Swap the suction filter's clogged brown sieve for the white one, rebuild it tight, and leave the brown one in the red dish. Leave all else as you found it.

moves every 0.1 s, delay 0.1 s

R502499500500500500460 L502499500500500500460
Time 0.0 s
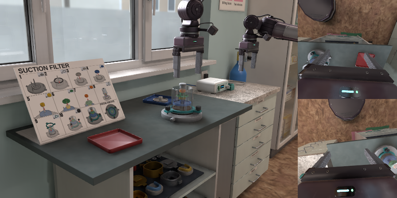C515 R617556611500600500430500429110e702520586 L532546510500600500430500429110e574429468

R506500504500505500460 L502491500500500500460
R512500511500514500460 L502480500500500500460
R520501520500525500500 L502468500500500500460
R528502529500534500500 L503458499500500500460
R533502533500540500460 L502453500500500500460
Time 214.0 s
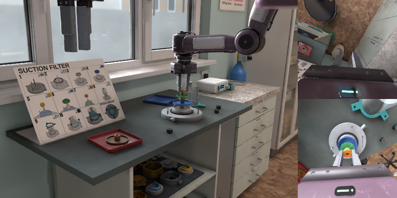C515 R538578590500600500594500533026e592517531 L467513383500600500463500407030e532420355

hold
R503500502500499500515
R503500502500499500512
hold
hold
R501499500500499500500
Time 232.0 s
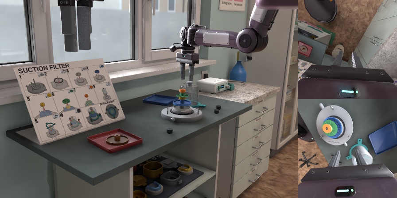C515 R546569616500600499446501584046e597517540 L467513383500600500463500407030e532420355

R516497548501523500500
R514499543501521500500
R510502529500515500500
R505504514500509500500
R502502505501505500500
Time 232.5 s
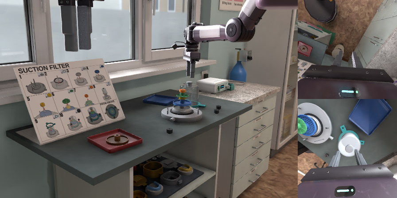C515 R553570638500600499481501598046e589508557 L467512384500600500463500407030e532420355

hold
R501499499
hold
hold
hold
R501511501
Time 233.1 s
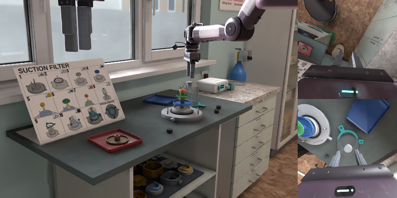C515 R553570639500600500484500599046e589507557 L467513383500600500463500407030e532420355

R500522502
R500521501
R501515500
R501508500
R501502500
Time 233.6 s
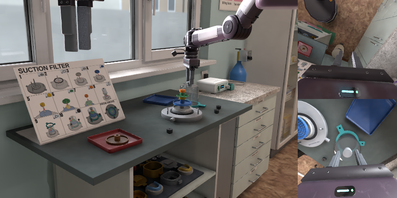C515 R553580639500600500483500599046e586505559 L467513384500600500463500407030e532420355

hold
hold
R501499499500499500473
hold
hold
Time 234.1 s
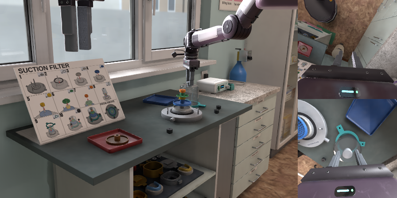C515 R553580639500600500483500598046e586505559 L467513383500600500463500407030e532420355

hold
hold
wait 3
R501490500
R501478500
R501465500
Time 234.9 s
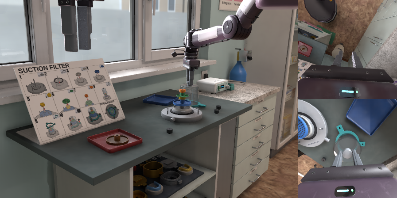C515 R553579639500600500483501598031e587506558 L467513384500600500463500407030e532420355

R501456497
R499452493
R497454487
R495460480
R493468472e512508491
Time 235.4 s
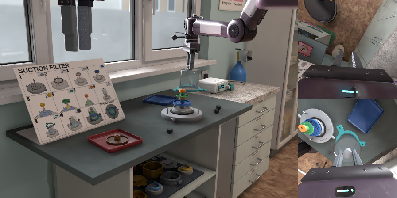C515 R552554635500600500483500598031e594509557 L467513384500600500463500407030e532420355

R491475464
R490481458
R488488453
R487493451
R487495451
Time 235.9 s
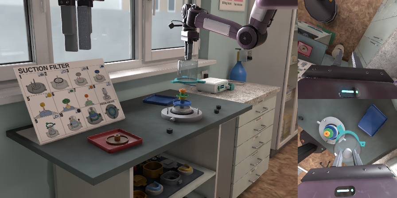C515 R545543613500600500483500598031e602514549 L467513383500600500463500407030e532420355

R488496453
R490498461e506505486
R493501471e502504486
R496505482e500503491
R498507492
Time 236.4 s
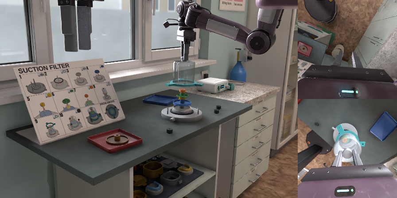C515 R539543593501600500483500598031e606517543 L467513383500600500463500407030e532419355

hold
hold
R502499501
hold
hold
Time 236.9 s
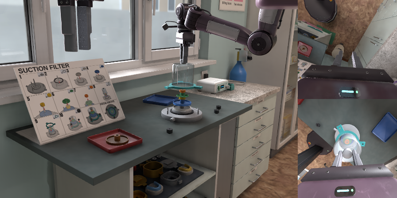C515 R538545591500600500483500598031e606517541 L467513383500600500463500407030e532420355

hold
R501505500500501501500
R501513499
R501520499500500500500
R501525500
R502528500
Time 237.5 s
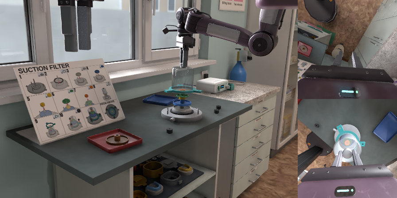C515 R538552590500600500483500599031e606518537 L467513383500600500463500407030e532420355

R502527500
R502523500
R502518500
R501509500
hold
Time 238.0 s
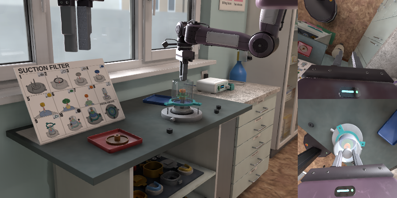C515 R538565590500600500483500599031e605519533 L467513383500600500463500407030e532420355

hold
hold
R502499501
hold
hold
hold
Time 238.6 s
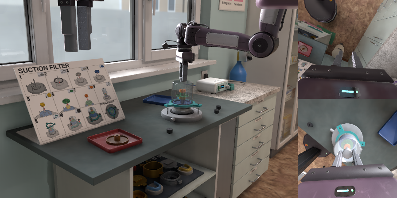C515 R538565590500600500483500599031e605519532 L467513383500600500463500407030e532420355

R501502500
R501506500
R502507501
R502507501
R501508500
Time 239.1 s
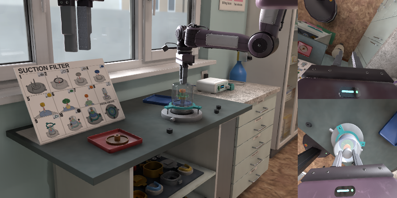C515 R538569590500600500483500599031e604519531 L467513383500600500463500407030e532420355

R501508500
R501506501
R501504501
hold
R501500501
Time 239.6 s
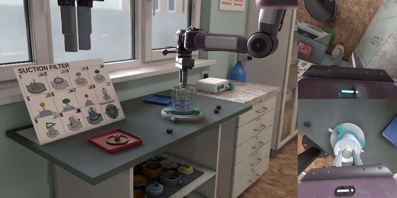C515 R538572590500600500483500599031e603520530 L467513383500600500463500407030e532420355

hold
hold
R501501501500500500515
R501501501500500500511
hold
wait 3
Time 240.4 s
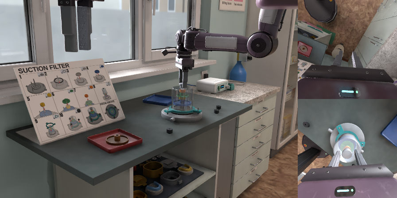C515 R538572590500600500483500599041e603519530 L467513383500600500463500407030e532419355

R502493500
R502482500
R502478501
R504482501500499500500
R511492504500495500500
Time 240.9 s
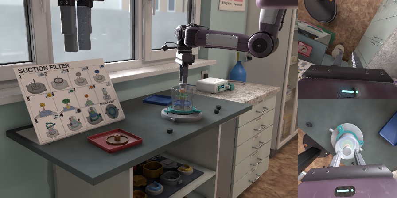C515 R538566590500600500483500599042e604519532 L467513383500600500463500407030e532420355

R522503508500490500500
R530510510500487500500
R535514511500485500500
R537516512500483500500
R538516512500483500500
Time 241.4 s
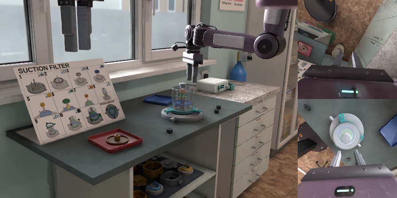C515 R550568594500600500464500593042e609520528 L467513383500600500463500407030e532420355

R537516512500484500500
R537517512500483500500
R537517513500483500500
R537516513500484500500
R533514511500485500500
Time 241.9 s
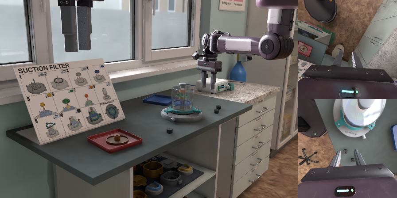C515 R573578601500600500433500575042e611521519 L467513383500600500463500407030e532419355

R527511509500488500500
R517507506500493500500
R507503502
hold
R501500500500500500500
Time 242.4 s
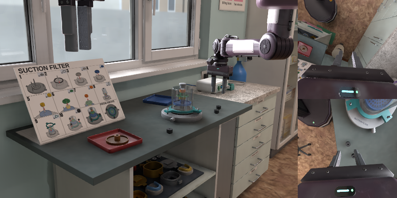C515 R583583604500600500423500563042e610521519 L467513383500600500463500407030e532419355

hold
R502502501 L502501500
R501508501e501509501 L502507501e498508501
R501516501e501518501 L502516501e498517501
R501522500e500521501 L502522500e498521501
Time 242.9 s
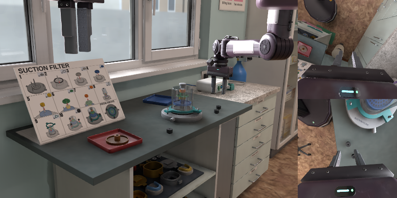C515 R583584604500600500423500563042e610522519 L467514383500600500463500407030e532421355

R501525500e499520501 L501524500e498521501
R501524500e499520501 L502522500e498520501
R501519500e500520501 L502518500e499519501
R501512500e501520501 L502512501e500517501
R501505500e501512501
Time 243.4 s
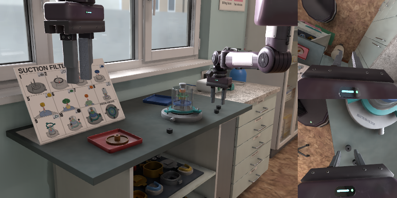C515 R583597604500600500423500563042e610533519 L467527383500600500463500407030e532433355

L502499500
hold
hold
hold
R500510502500500500494
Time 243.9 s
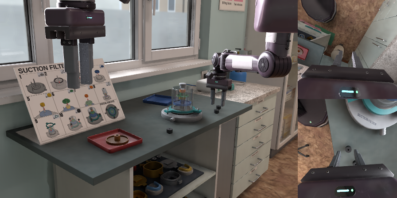C515 R583598604500600500423500563042e610536519 L467528383500600500463500407030e532435355

R499518504
R500518503
R501513501
R501507500
R501502500
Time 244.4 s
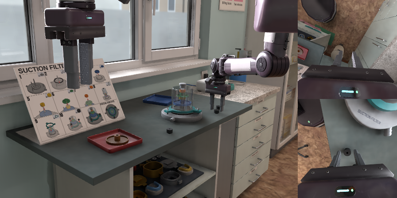C515 R582605605500600500423500563035e609536520 L467528383500600500463500407030e532435355

hold
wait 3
R501500500500499500476
hold
hold
R501500501
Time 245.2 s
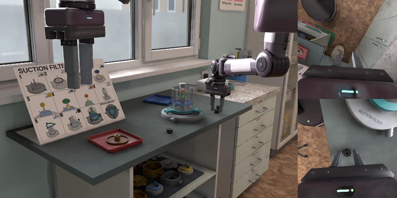C515 R582606605500600500422500563036e609536520 L467528383500600500463500407030e532435355

hold
hold
hold
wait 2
Re496500500
Re492500501
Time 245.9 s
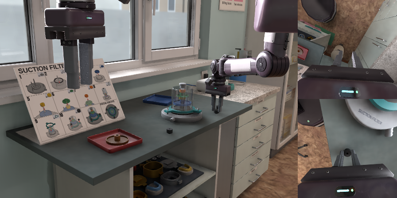C515 R582606605500600500422500563023e609536520 L467528383500600500463500407030e532435355

Re491499502
Re491499503
Re491499504
Re490499505
Re488499506
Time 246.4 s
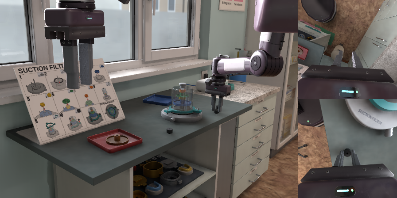C515 R582606605500600500422500563023e603536522 L467528383500600500463500407030e532435355

Re486499506
Re485498507
R501499500500499500500e488498506
R500494498500496500500e501500502
R498489496500487500500
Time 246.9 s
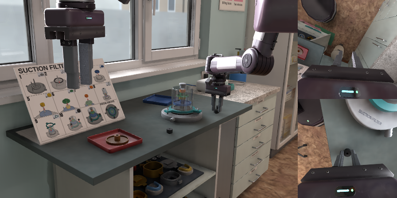C515 R582605605500600500421500562023e597535524 L467528383500600500463500407030e532435355

R495488492500471500500
R492489488500457500500
R490490485500449500500
R488490484499446501500
R488489484499445501500
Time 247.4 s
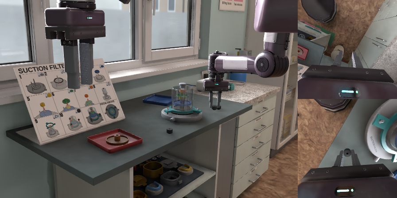C515 R576599598500600500401500483023e610536518 L467528383500600500463500407030e532435355

R488489484500445500500
R488489484500446500500
R489489484500446501500
R489489484499445501500
R488489484499445500500
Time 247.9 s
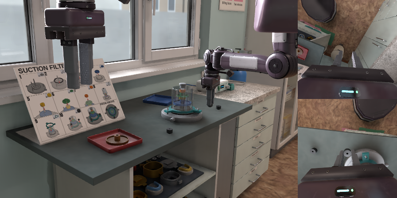C515 R570593590500600500458500409023e616536513 L467528383500600500463500407030e532435355

R488489485500445501500
R489489484500445501500
R489489485500446500500
R488490487499446500500e497500499
R486492492499445501500
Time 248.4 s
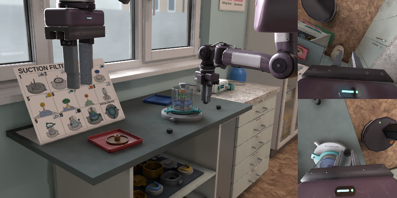C515 R562586580500600500568500426023e617535509 L467528383500600500463500407030e532435355

R485494496500448501500
R488497500500460500500
R492499503500472500500
R497499503499486501500
hold
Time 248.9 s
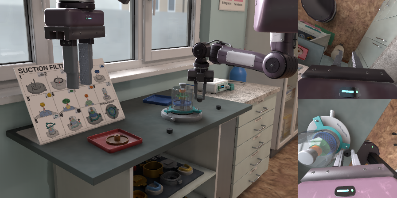C515 R556584580500600500599500485023e611536510 L467528383500600500463500407030e532435355

R501500500500500500500
hold
hold
hold
hold
R501509501
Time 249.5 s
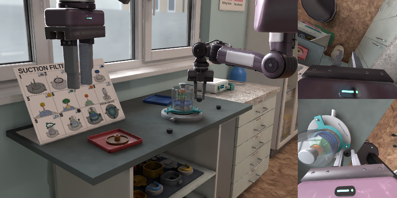C515 R556585580500600500599500485023e611536511 L467528383500600500463500407030e532435355

R500518502
R501518502
R502514501
R501511500
R501508500
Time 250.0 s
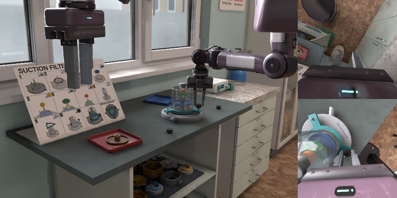C515 R555593580500600500599500485023e614536513 L467528383500600500463500407030e532435355

R501505501
hold
hold
hold
R501501501500522500500
R501501501500545500500
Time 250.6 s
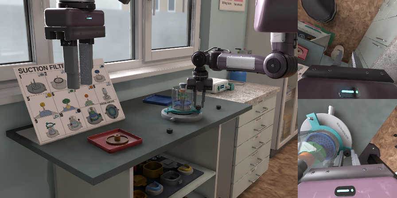C515 R555594580500600500599500485023e614536513 L467528383500600500463500407030e532435355

R501501501500552500500
R501501501500552499500
R502501501500552499500
R502501501500552500500
R501501501500552500500
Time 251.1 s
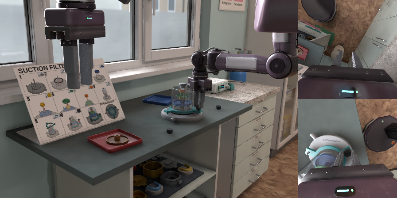C515 R555594580500600500547500412023e616536513 L467528383500600500463500407030e532435355

R501501501500552500500
R501501502500552500500
R501501502500553500500
R501501502500553500500
R502501502500552500500
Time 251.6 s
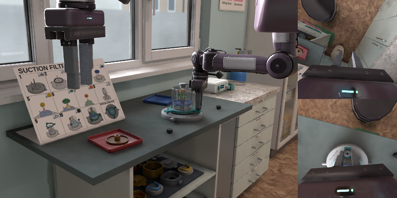C515 R555594580500600500451500413022e616536515 L467529383500600500463500407030e532435355

R502501502500552500500
R502501502500553500500
R502501502500553500500
R502501502500552500500e491500512
R502501502500552500500
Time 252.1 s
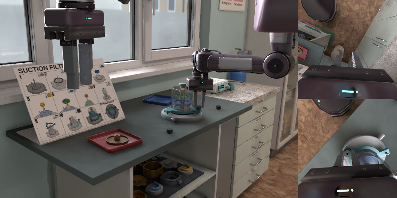C515 R555594580500600500400500494022e614536519 L467529383500600500463500407030e532435355

R503501502500553500500
R503501501501553500500e496500503
R503501501501552500500e500500500
R503501501500552500500e500500500
R503501501500553500500e499500500
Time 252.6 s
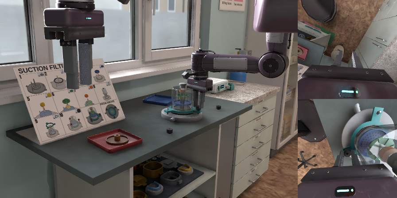C515 R555594580500600500441500581022e612536523 L467529383500600500463500407030e532435355

R503501501500553500500e499499500
R503501500500553500500e500499500
R503501500500552500500e500499501
R503501500500552500500e499500501
R503501500500553500500e499499501
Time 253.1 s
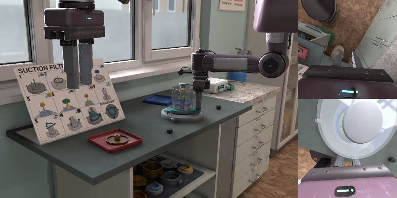C515 R555594580500600500536500593022e612536523 L467529383500600500463500407030e532436355

R503501500500549500500e499499501
R502501500499530500500
R502501500499511500500
hold
hold
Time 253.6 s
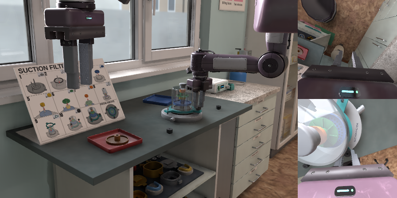C515 R555594580500600500586500550022e611536523 L467529383500600500463500407030e532436355

R502501500500500500515
R502501500499500500510
hold
hold
R502501500500500500500
R502500500
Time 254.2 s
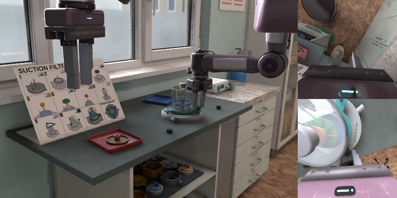C515 R556595580500600500586500550032e611536523 L467528383500600500463500407030e532435355

R502497499500487500500
R502493499500465500500
R503492499500450500500
R504494500500446500500
R503497500499446501500
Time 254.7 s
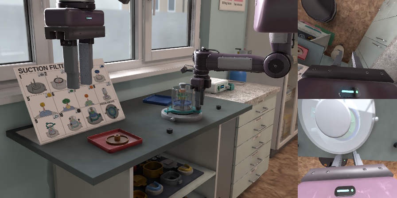C515 R556592580501600501545499589032e616536523 L467528383500600500463500407030e532435355

R502499500499446501500
R501500500500445500500
R501500501500445500500
R501500501500446501500
R501500500500446501500
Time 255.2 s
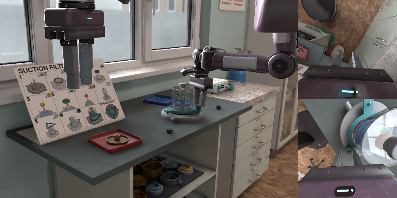C515 R557592580501600500444500583032e618536517 L467528383500600500463500407030e532435355

R501500500500445500500
R501500500500445500500
R501500501499446500500
R501500501499446500500
R501500500500446501500
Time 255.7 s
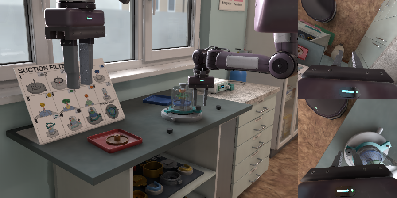C515 R557592580501600500400501491032e618536513 L467528383500600500463500407030e532435355

R501499500500446501500
R501499500500445500500
R501500501500445500500
R501500501500446500500
R501500501499446500500
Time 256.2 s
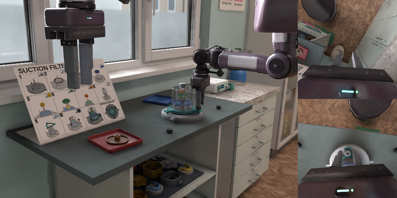C515 R557592580500600501459500409032e616536512 L467528383500600500463500407030e532435355

R502500500499446500500e486500504
R501500500500445501500
R501500500500445501500
R501499501500446500500
R501499501500446500500
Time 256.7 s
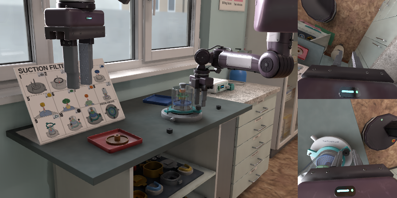C515 R557592580500600500560500420032e610536513 L467528383500600500463500407030e532435355

R501500500500445500500
R501500500500446500500e492500504
R501500501500446500500e496500501
R500500501500445500500e498500501
R500500501500445500500e500500504
